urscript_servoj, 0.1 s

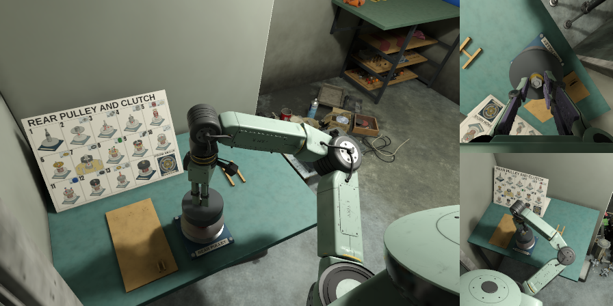R joints 40 108 -65 107 -64 107 -154, 626 124 1027, -1 0 -100, -75 66 1, 28. Torso joints 610. Base. Camera 166 337 1699, 60 -37 -71, -46 -88 7
servoj([0.7049, 1.8853, -1.1413, 1.8605, -1.1192, 1.8669, -2.6923])
rq_move(196)
set_torso([0.610])
set_base([0.000, 0.000, 0.0000])

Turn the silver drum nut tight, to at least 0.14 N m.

servoj([0.7013, 1.8804, -1.1380, 1.8607, -1.1242, 1.8730, -2.7277])
set_base([0.000, 0.000, 0.0001])
